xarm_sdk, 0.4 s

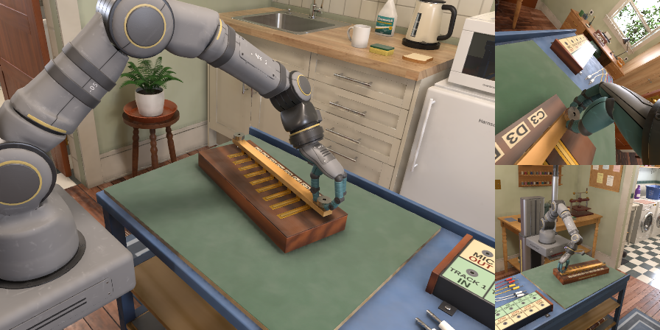R 518 -219 90, 0 1 -100, -4 -100 -1, 18, tips 9 23 104, 20 54 105, 5 53 106. Base. Camera -71 -576 540, 63 60 -49, 71 -70 5
arm.set_servo_cartesian([518.5, -218.8, 90.4, -179.7, 0.2, -2.5])
arm.set_gripper_position(190)
arm.move_thumb(9.3, 23.2, 104.1)
arm.move_index(19.7, 54.5, 105.3)
arm.move_middle(4.6, 53.2, 105.5)
base.move(0.0, 0.0, 0.0)

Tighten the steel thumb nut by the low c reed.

arm.set_servo_cartesian([518.8, -218.7, 89.9, -179.8, 0.0, -39.2])
arm.set_gripper_position(180)
arm.move_thumb(9.8, 22.3, 104.0)
arm.move_index(19.8, 55.4, 105.3)
arm.move_middle(4.6, 53.5, 104.7)
base.move(0.1, -0.2, 0.0)
